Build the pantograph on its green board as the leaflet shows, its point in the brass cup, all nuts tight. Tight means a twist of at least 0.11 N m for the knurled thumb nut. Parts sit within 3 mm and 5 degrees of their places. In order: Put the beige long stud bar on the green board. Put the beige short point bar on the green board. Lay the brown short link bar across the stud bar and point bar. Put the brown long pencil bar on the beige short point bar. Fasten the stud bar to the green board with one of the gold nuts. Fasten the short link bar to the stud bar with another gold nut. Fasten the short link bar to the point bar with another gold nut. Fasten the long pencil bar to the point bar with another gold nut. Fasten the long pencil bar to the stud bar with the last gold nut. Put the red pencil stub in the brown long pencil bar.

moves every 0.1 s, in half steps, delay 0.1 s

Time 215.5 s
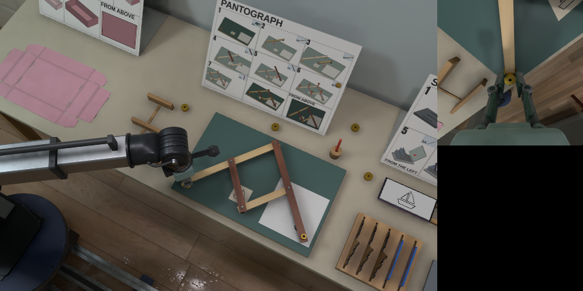C566 R462793354500600500533500406022e437736351

hold
hold
R500500497500450500514
R500500497500400500511
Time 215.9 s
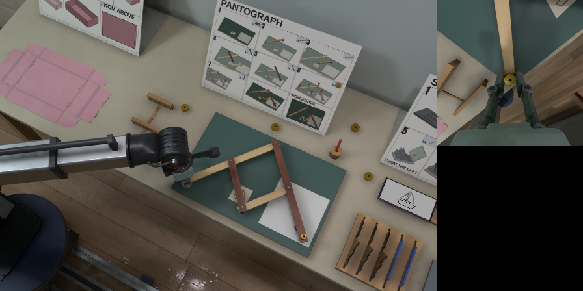C566 R462793354500600500536500407022e437736351

R500500497500360500500
R500500497499344501500
R500500500500338500500
R499500501500336500500
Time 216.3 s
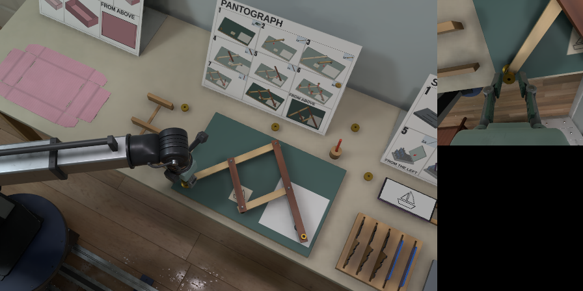C566 R462793353500600500592500460033e438736351

R500500500500336500500
R500500500500336500500
R500500500500336500500
R500500500500336500500
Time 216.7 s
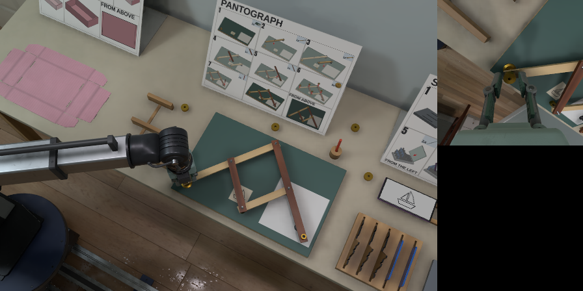C566 R462793353500600500593500537033e438736351

R500500500500336500500
R500500500500336500500
R500500500500336500500
R500500500500336500500
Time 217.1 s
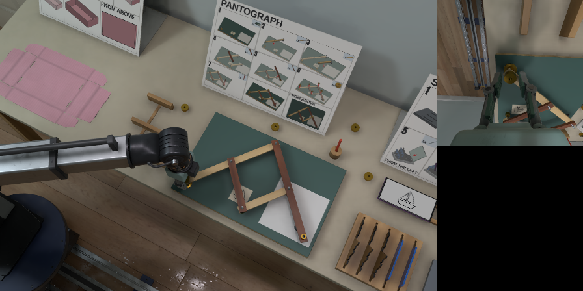C566 R462793353500600500529500596033e438736351

R500500500500336500500
R500500500500338500500
R500500500500338500500
R500500500500336500500
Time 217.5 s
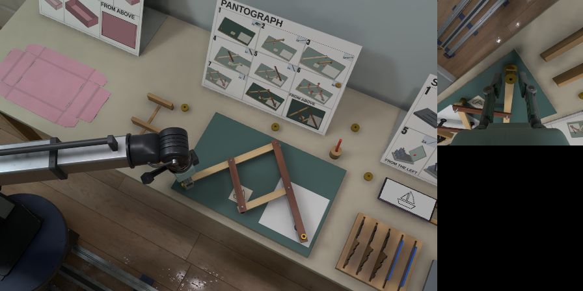C566 R462793353500600500434500576033e438736351

R500500500500336500500
R500500500500336500500
R500500500500336500500
R500500500500336500500
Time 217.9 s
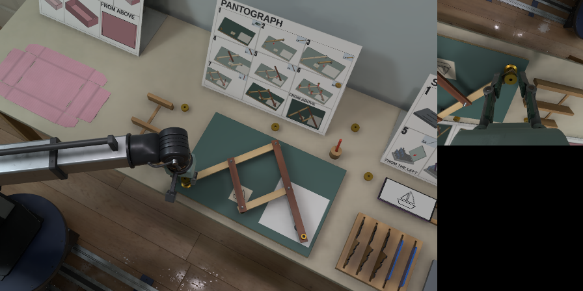C566 R462793353500600500400500496033e438736351

R500500500500336500500
R500500500500344500467
R500502500500386500500
R500502500500434500500
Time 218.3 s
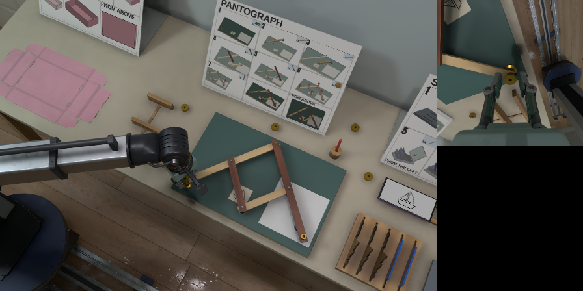C566 R462793353500600500431500428033e438736351

hold
hold
hold
R500502500500508500500
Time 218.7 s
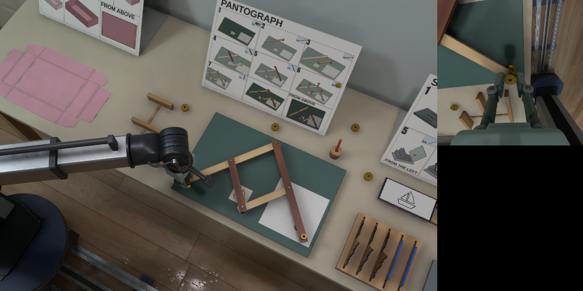C566 R462793353500600500446500416024e438736351

R500502500500550500500
R500502500500598500500
R500502500500636500500
R500502500500654500500
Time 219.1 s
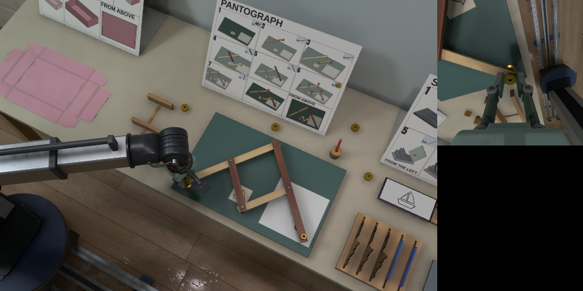C566 R462793353500600500417500444024e438736351

R501502501500660500500
R501502501500662500500
R501502501500664500500
R503502503500664500500
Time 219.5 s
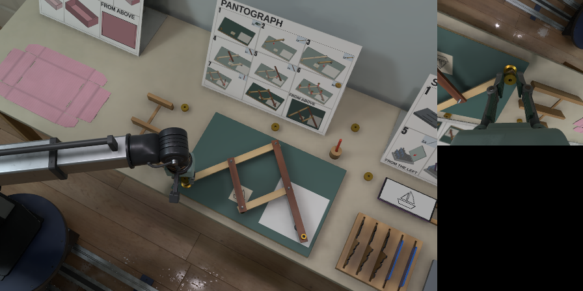C566 R462793353500600500404500529024e437736351

R504502502500664500500
R504502502500664500500
R504502502500664500500
R504502502499664499500
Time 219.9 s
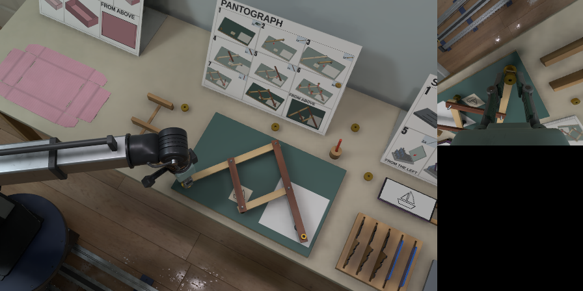C566 R462793353499600500463500593024e437736351

R506502500499664499500
R506500500499664499500
R504500499499664499500
R504500499499664499500
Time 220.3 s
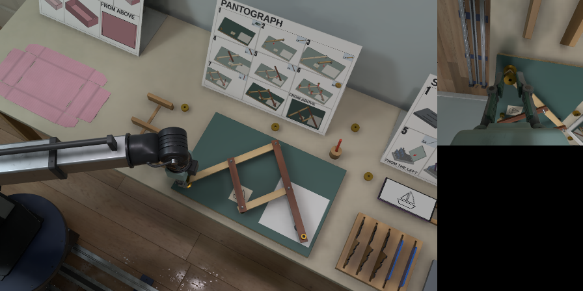C566 R462793354500600500550500587024e437736351

R506500497500664500500
R506500497500664500500
R504500496500664500500
R503500497499664501500
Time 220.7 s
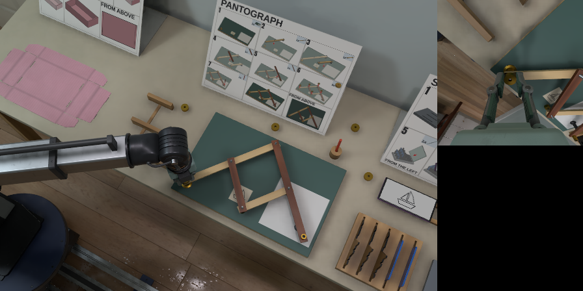C566 R462793354500600501599500515024e437736351

R503500497499664501500
R502500496499656501500
R502500496499614501500
R502500496499566501500
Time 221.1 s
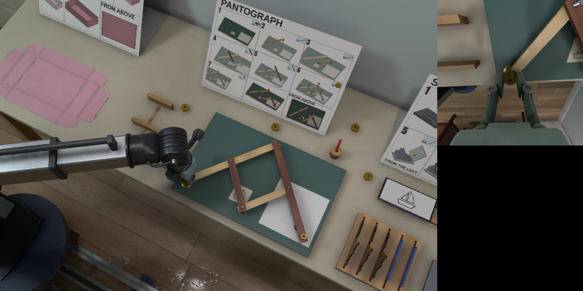C566 R462793354500600501578500437024e437736351

hold
hold
hold
hold
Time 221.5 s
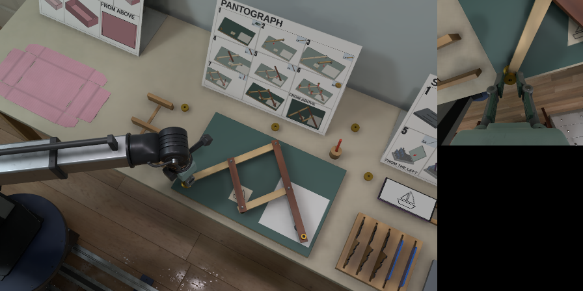C566 R462793354500600500570500428024e437736351

R500500500500500500500
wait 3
R500500497500450500515
R500500497500400500509
R500500497500360500500
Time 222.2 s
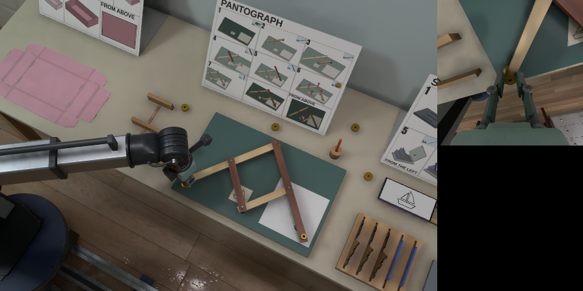C566 R462793354500600500578500437024e437736351

R500500497500344500500
R500500500500338500500
R500500500500336500500
R500500500500336500500
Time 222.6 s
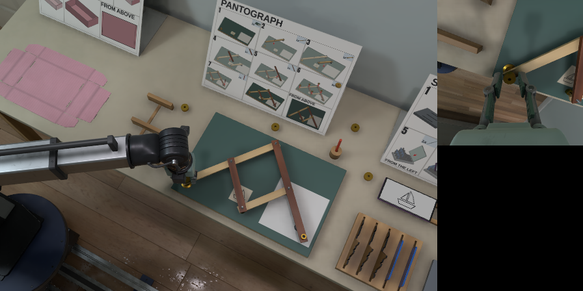C566 R462793353500600500599500515033e437736351

R500500500500336500500
R500500500500336500500
R500500500500336500500
R500500500500336500500
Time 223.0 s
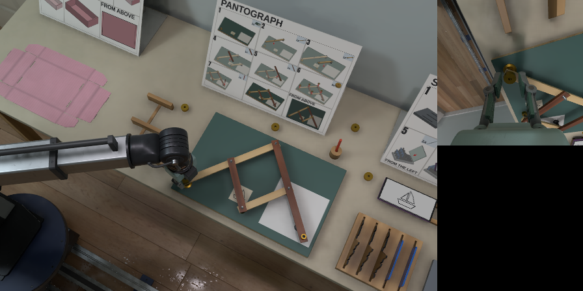C566 R462793353500600500549500587033e438736351

R500500500500336500500
R500500500500336500500
R500500500500338500500
R500500500500338500500
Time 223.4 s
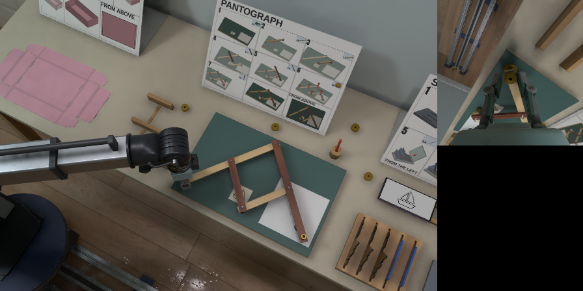C566 R462793353500600500463500593033e438736351

R500500500500336500500
R500500500501336499500
R500500500501336499500
R500500500500336500500
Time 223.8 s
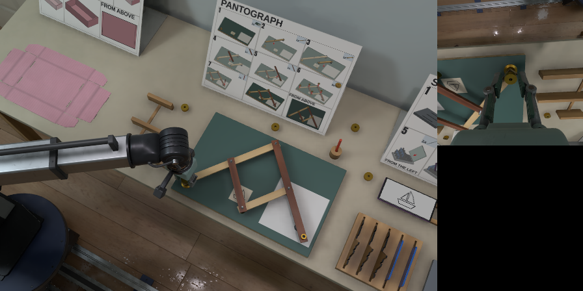C566 R462793353500600500404500529033e438736351

R500500500500336500500
R500500500500336500500
R500500500500344500467
R500502500500386500500
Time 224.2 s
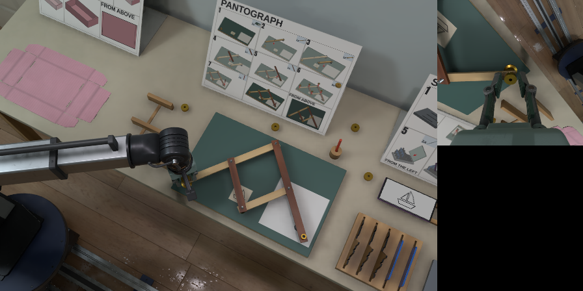C566 R462793353500600500418500443033e438736351

hold
R500502500500472500500
hold
hold
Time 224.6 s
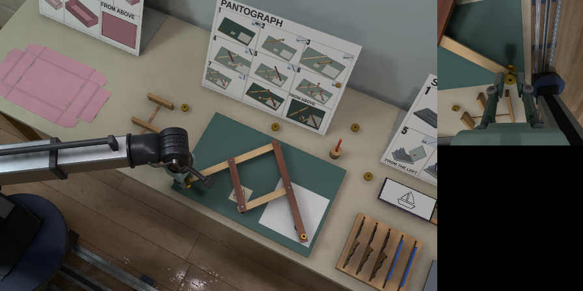C566 R462793353500600500445500416024e438736351

R500502500500508500500
R500502500500550500500
R500502500500598500500
R500502500500634500500
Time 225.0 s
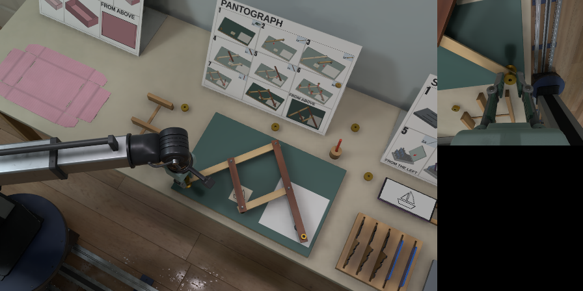C566 R462793353500600500435500424024e438736351

R500500500500652500500
R501500501500658500500
R501500501500660500500
R501500501500662500500
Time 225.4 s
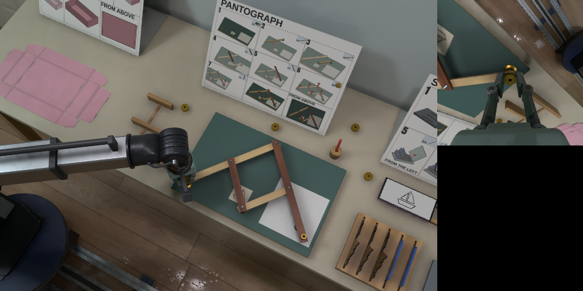C566 R462793353500600500400500495024e437736351

R501500501500662500500
R503500500500662500500
R503500500500662500500
R504500502500662500500
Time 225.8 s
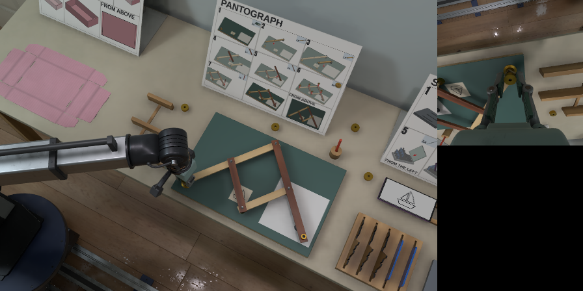C566 R462793353500600500433500574024e437736351

R504500502500662500500
R504500502500662500500
R504500499500662500500
R504500499500662500500
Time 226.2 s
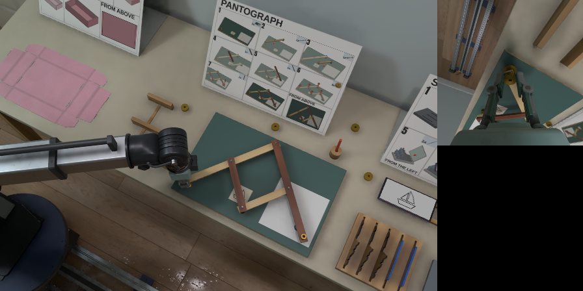C566 R462793353500600500504500600024e437736351

R504500499500662500500
R504500499500662500500
R504500499500654500500
R503500497500614500500
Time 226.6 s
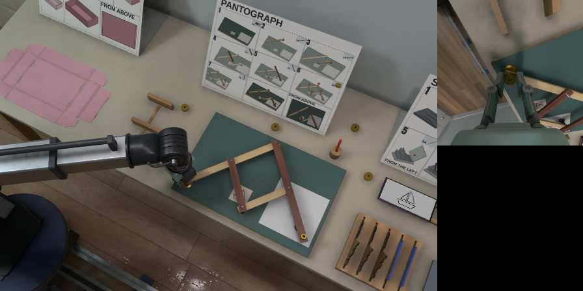C566 R462793354500600501586500551024e437736351

R503500497
hold
hold
hold
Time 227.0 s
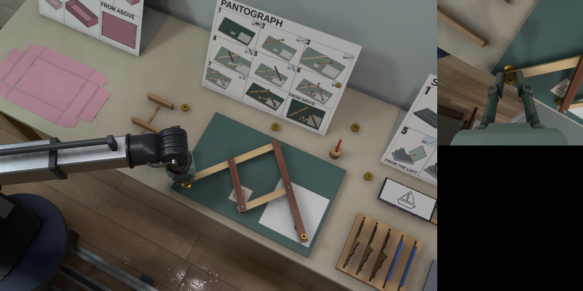C566 R462793354500600501599500516024e437736351

hold
R503500497497522500500
R503500497497544500500
R503500497499562501500
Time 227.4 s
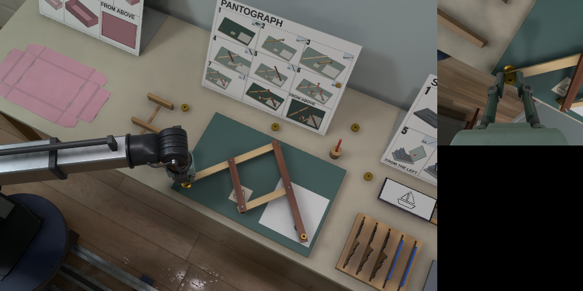C566 R462793354500600501600500509024e437736351

R503500497500568500500
R503500497500572500500
R503500497500572500500
R502500496500572500500
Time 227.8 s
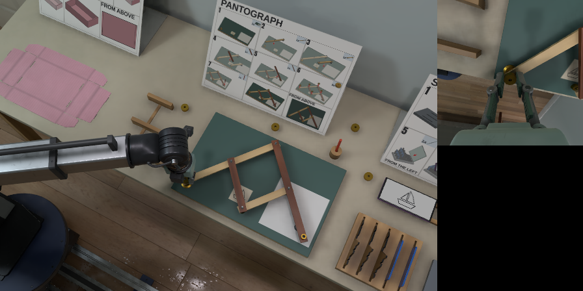C566 R462793354500600500596500472024e437736351

R502500496500570500500
R502500496500558500500
R500500497499544501500
R500500500500494500500
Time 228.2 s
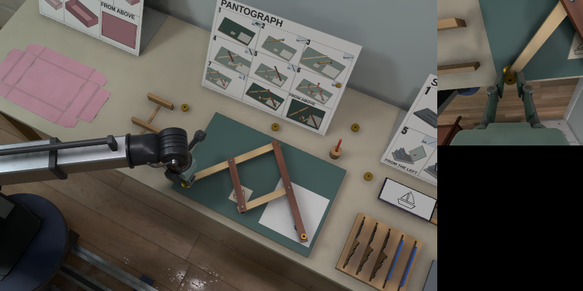C566 R462793354500600501580500440024e437736351

hold
hold
hold
hold
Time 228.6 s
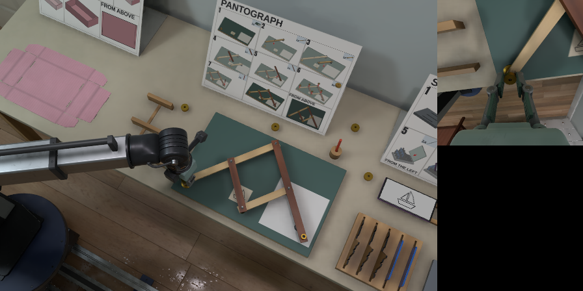C566 R462793354500600501583500444024e437736351

R500500500500496500516
hold
hold
hold
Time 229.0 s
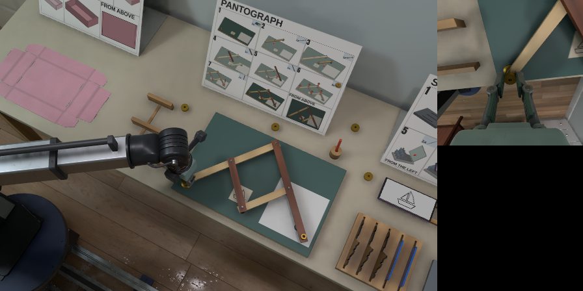C566 R462793354500600501584500445031e437736351

R500500500
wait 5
R499500501
hold
hold
R500482503500498500500
R500466508500492500500
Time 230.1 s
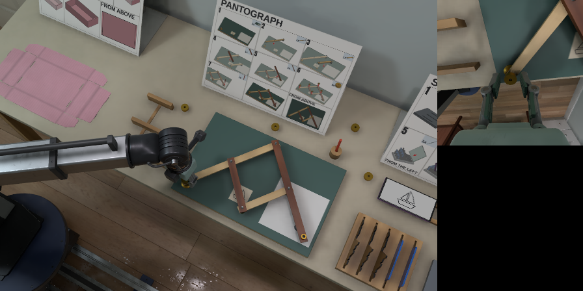C566 R462793354500600501584500446040e437736351

R499450528500466500500
R497448552500436500500
R497460575499406499500
R495476590499386499500
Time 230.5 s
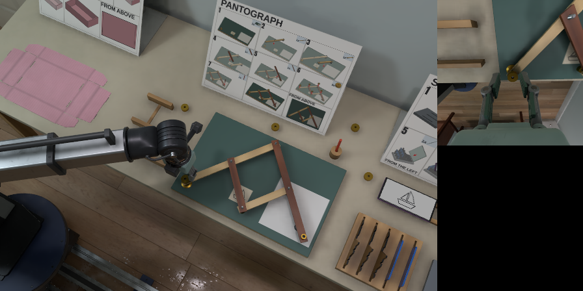C566 R462786359500600501593500464040e437729357

R496490600500376500500
R496496603500372500500
R495500605500370500500
R495500605500370500500
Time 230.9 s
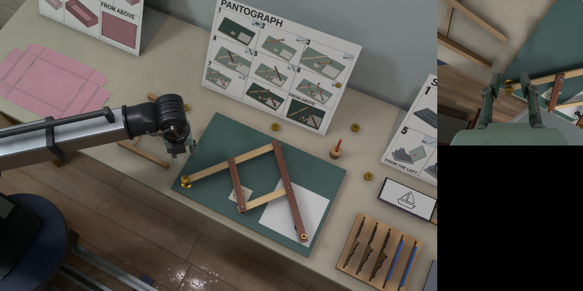C566 R461784374500600500595500530040e437728371

R495500605500370500500
R496500606500370500500
R496500606500370500500
R496500606500370500500
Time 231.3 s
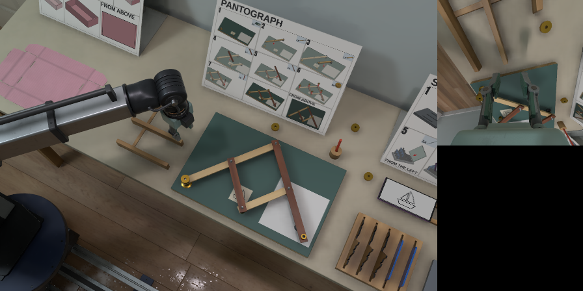C566 R460784389500600500559500581040e436728382

R495502605500370500500
R495506605500372500500
R496526595500382500500
R497546581500398500500
